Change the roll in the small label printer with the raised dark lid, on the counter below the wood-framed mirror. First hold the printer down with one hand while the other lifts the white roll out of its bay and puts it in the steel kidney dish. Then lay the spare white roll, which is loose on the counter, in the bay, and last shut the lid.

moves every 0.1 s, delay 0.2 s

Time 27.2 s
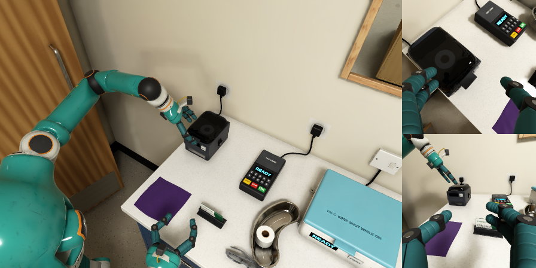C547 R485687343535503594594500465055t500463645i512535647m488535647e430733241 L490681428556583505508500400108t500563645i512438647m488439647e401658467

L458478499m500498500
L460480499
L467483499
L476488499
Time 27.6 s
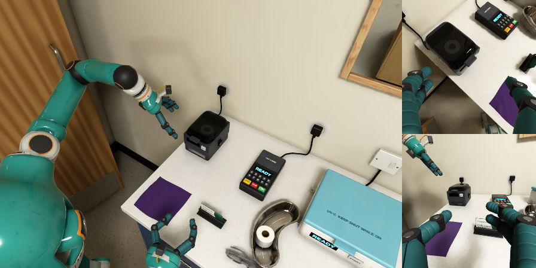C547 R485687343535503594594500465055t500463645i512535647m488535647e430733241 L473670428556583505508501400120t500569645i512432646m488432646e388649469

L486493499
L495497500
L499499501
L500500501499500500500
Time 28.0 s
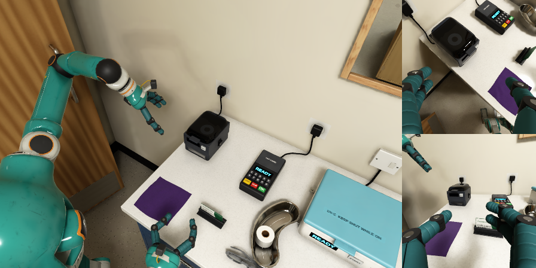C547 R485687343535503594594500465055t500463645i512535647m488535647e430733241 L463666427556583505508501400120t500569645i512432646m488432646e375642468

hold
hold
hold
hold
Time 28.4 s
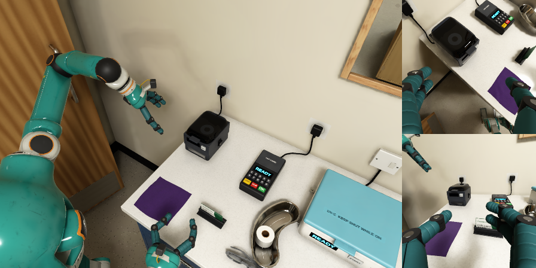C547 R485687343535503594594500465055t500463645i512535647m488535647e430733241 L463666428556583504508500400120t500569645i512432646m488432646e374641468

hold
hold
hold
hold
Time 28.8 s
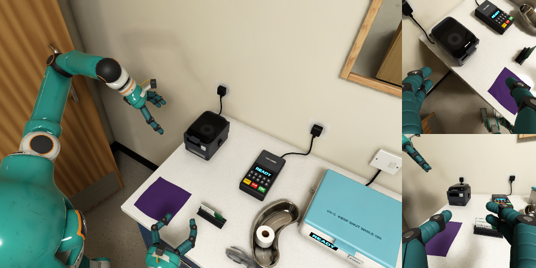C547 R485687343535503594594500465055t500463645i512535647m488535647e430733241 L463666428555583504508500400120t500569645i512432646m488432646e374641468

hold
hold
hold
hold
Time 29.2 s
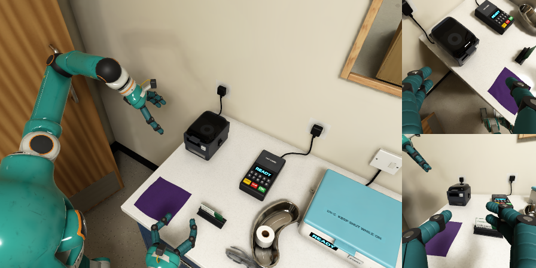C547 R485687343535503594594500465055t500463645i512535647m488535647e430733241 L463666428555583504508500400120t500569645i512432646m488432646e374641468

done
